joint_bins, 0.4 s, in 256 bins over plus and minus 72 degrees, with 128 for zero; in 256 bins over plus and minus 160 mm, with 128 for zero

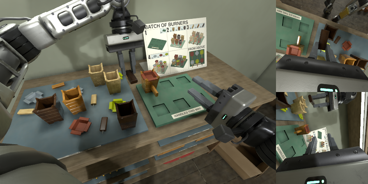R joints 50 49 -73 128 -14 -17 -15, 426 9 1094, 55 84 -1, 1 1 100, 36. L joints 82 52 -67 96 -75 106 98, 422 226 1082, -20 -22 -96, -76 65 1, 24. Torso joints 464. Base. Head 26 45. Camera 113 36 1339, 63 32 -71, 45 -90 0

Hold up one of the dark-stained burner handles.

128 128 128 128 128 128 128 83 147 99 115 107 134 123 146 0 128 128 128 128 128 128
